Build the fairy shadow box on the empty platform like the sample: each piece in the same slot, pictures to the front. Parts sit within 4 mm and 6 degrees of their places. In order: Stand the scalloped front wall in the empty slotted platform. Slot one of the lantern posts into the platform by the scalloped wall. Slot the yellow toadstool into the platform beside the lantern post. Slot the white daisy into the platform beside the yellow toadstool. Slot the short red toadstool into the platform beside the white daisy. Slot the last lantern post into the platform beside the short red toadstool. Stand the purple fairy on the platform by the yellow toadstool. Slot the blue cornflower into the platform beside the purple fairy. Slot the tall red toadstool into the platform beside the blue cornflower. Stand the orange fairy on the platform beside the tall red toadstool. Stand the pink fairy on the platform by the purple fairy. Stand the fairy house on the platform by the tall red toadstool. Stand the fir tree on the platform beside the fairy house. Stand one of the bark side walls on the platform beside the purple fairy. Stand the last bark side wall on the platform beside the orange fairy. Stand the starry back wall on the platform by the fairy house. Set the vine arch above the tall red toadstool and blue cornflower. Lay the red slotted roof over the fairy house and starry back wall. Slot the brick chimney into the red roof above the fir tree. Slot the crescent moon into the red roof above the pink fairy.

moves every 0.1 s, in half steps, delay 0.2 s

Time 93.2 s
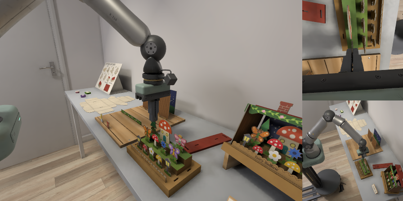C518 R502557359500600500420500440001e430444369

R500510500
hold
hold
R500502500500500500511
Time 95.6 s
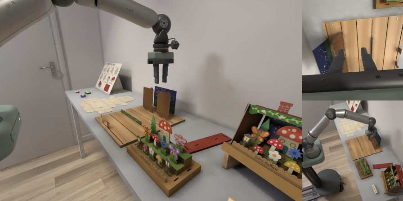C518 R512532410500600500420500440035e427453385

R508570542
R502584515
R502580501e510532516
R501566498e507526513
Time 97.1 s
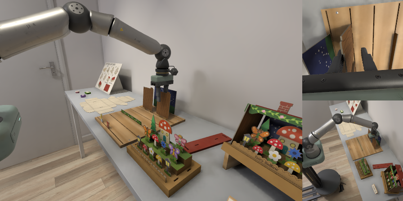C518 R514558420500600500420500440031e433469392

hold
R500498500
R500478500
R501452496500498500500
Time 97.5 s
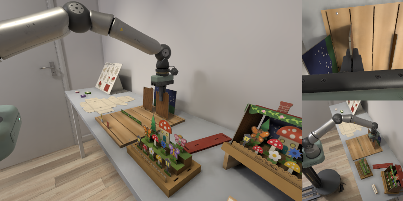C518 R514558420500600500420500440001e433469392

R502428480500490500500
R504416461499482502500
R504422440499474502500
R504438426500466500500
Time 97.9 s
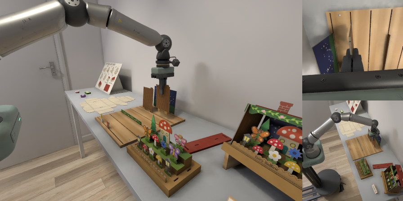C518 R515543415500600500425500434001e432461388

R506454422500464500500
R506466420500464500500
R507478418500462500500
R505482418500462500500
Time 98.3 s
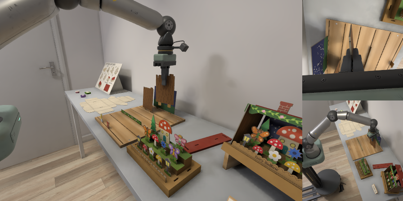C518 R516532398500600500445500416001e430451378

R506484420499462502500
R506484420499462502500
R507484418500464500500
R504484420500464500500
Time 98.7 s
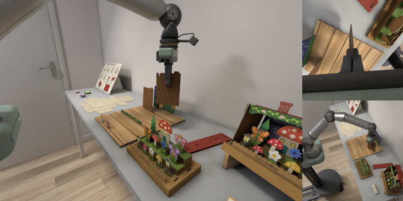C518 R517528380499600500472500404001e431445368

R504484420500462500500
R507484418500462500500
R507484418500462500500
R506486420500462500500
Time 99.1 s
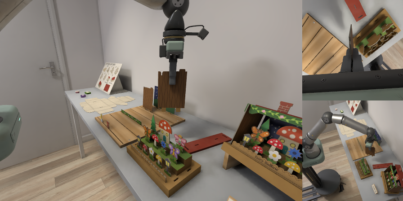C518 R518525362500600500501500400001e432441358

R504488420500464500500e504492466
R505490418500464500500
R507496418498462499500
R507506418498462499500
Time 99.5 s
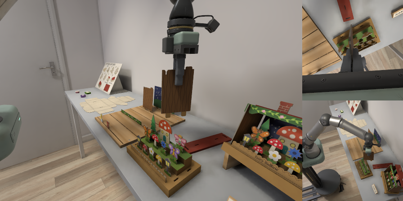C518 R520522343499600501530501404001e433439349

R506526422500464500500
R506548427500466500500
R504574447500476500500
R502592473501486498500
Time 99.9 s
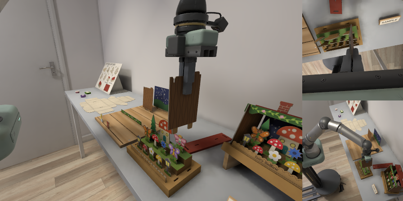C518 R521528326499600500555500417001e436441340

R501590490
R499576497
R498554499
R500534500
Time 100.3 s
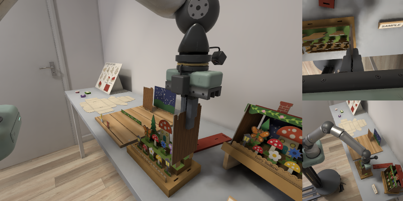C518 R521547322500600500560500420001e442447338

R500516500
R499508502
hold
R500500500
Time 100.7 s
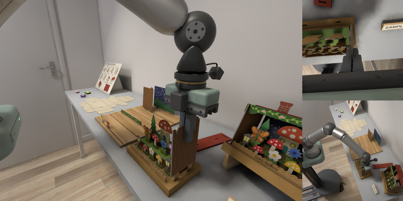C518 R521552322500600500560500420001e444449338

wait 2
R500502500
R500506500500498500500
R500510500
R500512500
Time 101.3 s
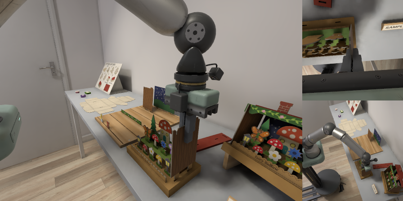C518 R521552322500600500561500421001e444449338

R500516500
R500516500
R500512500
R500510500
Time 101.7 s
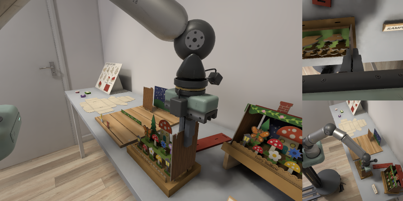C518 R521556322500600500561500421001e445450338

hold
hold
hold
R500500500500500500510
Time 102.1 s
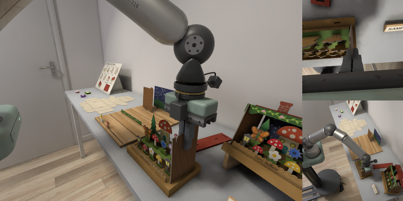C518 R521557322500600500561500421001e445451338

R500500500500500500506
R500488500
R500464500
R500436500
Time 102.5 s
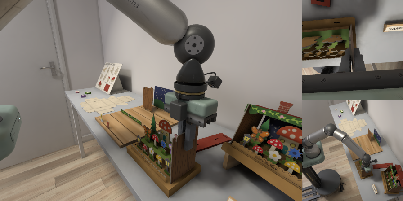C518 R521556322500600500561500421005e445451338

R500410500
R497408516500506500500
R488428551500518500500
R483456581499528502531
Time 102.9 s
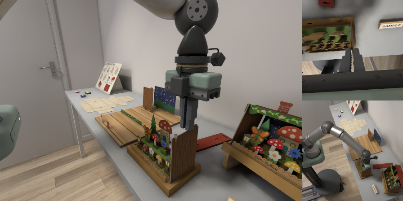C518 R521538323501600500559500419005e439443339

R478480596499534502500
R479494600500538500500e477490560
R476500602500538500500
R478500604500536500500
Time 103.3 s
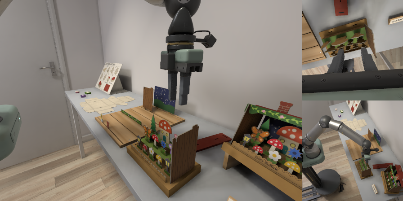C518 R516532343500600500537500407036e433439350

R479498600500536500500
R478498602502538501500
R476500604502538501500
R478500602500536500500
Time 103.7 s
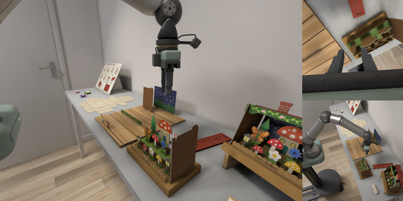C518 R511532366500600500509500400036e428439361

R478498602500536500500
R478498602499538502500
R477498600499538502500
R478500602500536500500
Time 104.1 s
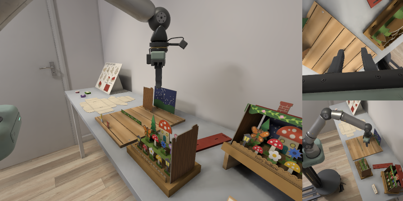C518 R506532389500600500480500402036e424441372

R476500602500536500500
R478498602500538500500
R478498602500538500500
R478500602500538500500
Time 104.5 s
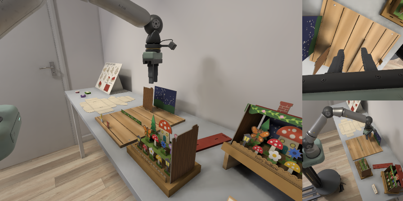C518 R501531412499600500453499412036e421445383

R476500602500536500500
R477504600501536498500
R480516598503536499500
R483542581502530501500e498554546
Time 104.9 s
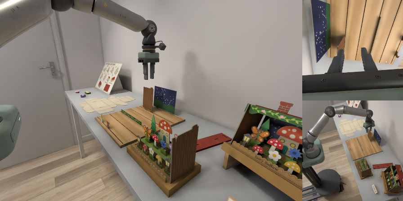C518 R496532435500600500430500428036e418453394

R490576545500516500500
R495592517500506500500
R501584503
R503566499
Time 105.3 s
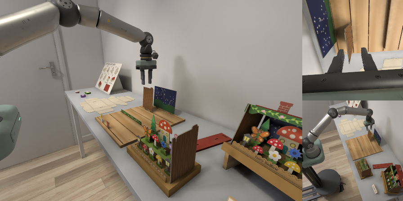C518 R493546447500600500420499439036e419464402

R500548500
R500528500
R500512500
hold
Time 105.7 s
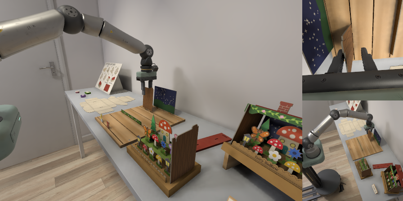C518 R494557447500600500420500439036e420469403

hold
R500500500500500500464
hold
hold
hold
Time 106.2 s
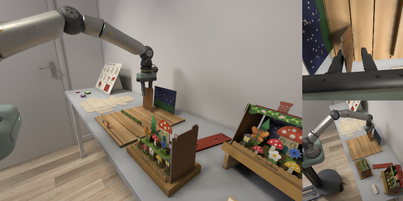C518 R494558447500600500420500439013e420469403

R500496500
R501480498
R499460496500498500500
R498460472500486500500
